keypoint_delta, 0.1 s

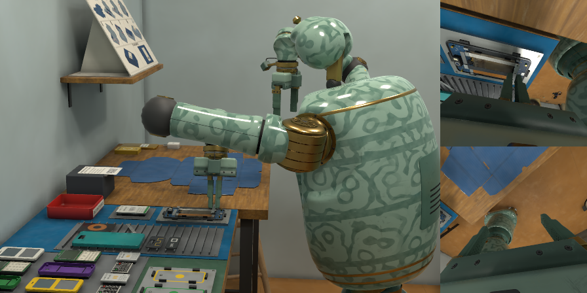R 204 315 1849, 0 100 0, 52 0 85, 110. L -13 509 1520, -3 94 -34, 100 0 -9, 7. Base. Camera 548, 0 23 97, 100 -1 0

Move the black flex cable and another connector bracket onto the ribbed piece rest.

R500500500 L496492497494501501507501499 B500500500
